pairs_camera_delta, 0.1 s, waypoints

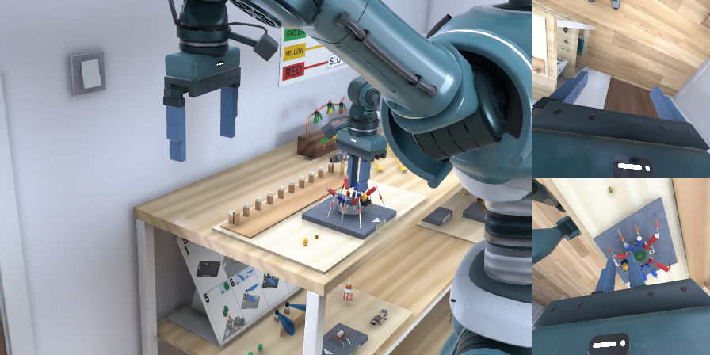R 204 14 1412, -3 93 37, -61 -31 73, 22. L -85 -52 861, -4 93 37, -48 31 -82, 110. Base. Camera 647, 3 -93 -37

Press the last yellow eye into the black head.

R: position x=-23 y=+7 z=-23 rotation rx=-0.6 ry=+16.3 rz=+6.5 | L: position x=+0 y=+0 z=+0 | base forward=+0 left=+0 turn_left=+0.0
